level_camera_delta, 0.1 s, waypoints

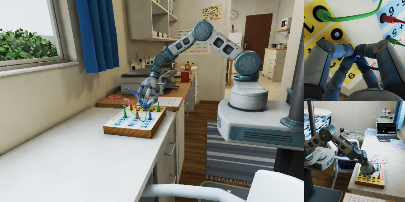R -58 312 932, -37 86 -34, -93 -36 10, 9, tips 0 -14 156, 14 0 156, 0 14 157, -14 0 156. Base. Camera 1140, -2 30 95, 100 5 0

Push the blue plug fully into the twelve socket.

R500516500500500499491t500514493i477500486m500478487r521500487 B500500500
